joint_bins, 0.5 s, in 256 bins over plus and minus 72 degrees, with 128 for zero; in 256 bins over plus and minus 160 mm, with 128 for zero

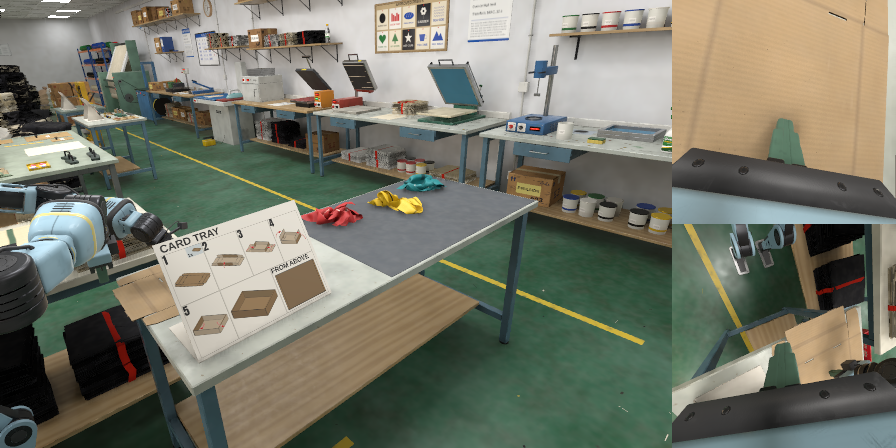R joints 101 63 -82 128 -85 74 -112, 384 -201 986, 1 34 -94, 9 94 34, 0. L joints 91 2 -93 55 54 -54 62, 652 -23 819, 47 -15 -87, -7 -99 14, 0. Torso joints 457. Base. Camera 282 -1254 1474, 58 71 -40, 76 -64 -5

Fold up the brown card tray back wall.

128 128 128 128 128 128 128 0 127 139 126 160 128 116 145 0 128 128 128 128
